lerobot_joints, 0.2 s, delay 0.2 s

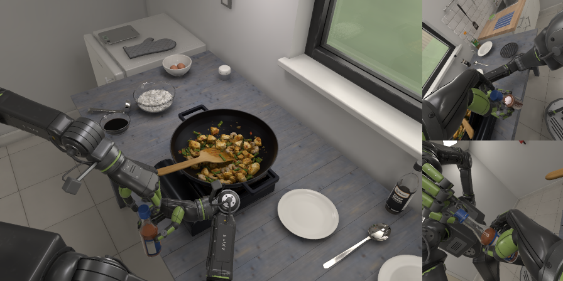R joints 10 38 4 102 -41 111 -159, 250 -229 225, -91 42 -3, 42 91 6, 38, tips 16 16 124, 20 69 125, 4 68 126, -12 68 122, -27 63 109. L joints 127 -6 -90 95 -62 47 -166, 248 -233 324, -1 0 -100, -2 100 0, 17, tips 15 -25 125, 15 -70 125, 6 -44 74, -10 -40 66, -22 -39 60. Torso joints 459. Camera -163 -491 984, 70 16 -69, 22 -98 -1
{"right_j1.pos": 10.4, "right_j2.pos": 37.6, "right_j3.pos": 3.7, "right_j4.pos": 102.3, "right_j5.pos": -40.6, "right_j6.pos": 111.3, "right_j7.pos": -159.2, "right_grip.pos": 39, "right_thumb_x.pos": 15.6, "right_thumb_y.pos": 15.9, "right_thumb_z.pos": 124.3, "right_index_x.pos": 20.3, "right_index_y.pos": 69.0, "right_index_z.pos": 125.3, "right_middle_x.pos": 3.7, "right_middle_y.pos": 68.5, "right_middle_z.pos": 125.5, "right_ring_x.pos": -12.0, "right_ring_y.pos": 67.6, "right_ring_z.pos": 121.7, "right_little_x.pos": -27.5, "right_little_y.pos": 62.9, "right_little_z.pos": 109.0, "left_j1.pos": 126.8, "left_j2.pos": -6.2, "left_j3.pos": -90.2, "left_j4.pos": 95.4, "left_j5.pos": -62.2, "left_j6.pos": 46.7, "left_j7.pos": -165.6, "left_grip.pos": 18, "left_thumb_x.pos": 15.4, "left_thumb_y.pos": -24.5, "left_thumb_z.pos": 124.8, "left_index_x.pos": 15.3, "left_index_y.pos": -69.5, "left_index_z.pos": 125.4, "left_middle_x.pos": 6.3, "left_middle_y.pos": -43.7, "left_middle_z.pos": 74.1, "left_ring_x.pos": -10.2, "left_ring_y.pos": -39.9, "left_ring_z.pos": 66.2, "left_little_x.pos": -21.7, "left_little_y.pos": -38.6, "left_little_z.pos": 59.9, "t1.pos": 458.6}

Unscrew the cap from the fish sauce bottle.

{"right_j1.pos": 10.6, "right_j2.pos": 37.6, "right_j3.pos": 3.6, "right_j4.pos": 102.2, "right_j5.pos": -40.6, "right_j6.pos": 111.3, "right_j7.pos": -159.1, "right_grip.pos": 24, "right_thumb_x.pos": 17.7, "right_thumb_y.pos": 57.4, "right_thumb_z.pos": 110.4, "right_index_x.pos": 19.5, "right_index_y.pos": 46.3, "right_index_z.pos": 117.6, "right_middle_x.pos": 4.4, "right_middle_y.pos": 54.9, "right_middle_z.pos": 120.4, "right_ring_x.pos": -11.6, "right_ring_y.pos": 60.2, "right_ring_z.pos": 119.4, "right_little_x.pos": -26.8, "right_little_y.pos": 62.9, "right_little_z.pos": 108.9, "left_j1.pos": 127.0, "left_j2.pos": -6.2, "left_j3.pos": -90.3, "left_j4.pos": 95.7, "left_j5.pos": -62.3, "left_j6.pos": 46.6, "left_j7.pos": -165.1, "left_grip.pos": 0, "left_thumb_x.pos": 15.3, "left_thumb_y.pos": -31.3, "left_thumb_z.pos": 123.9, "left_index_x.pos": 15.4, "left_index_y.pos": -61.1, "left_index_z.pos": 124.6, "left_middle_x.pos": 6.2, "left_middle_y.pos": -43.5, "left_middle_z.pos": 74.6, "left_ring_x.pos": -10.3, "left_ring_y.pos": -39.9, "left_ring_z.pos": 66.1, "left_little_x.pos": -21.4, "left_little_y.pos": -38.6, "left_little_z.pos": 60.0, "t1.pos": 458.7}
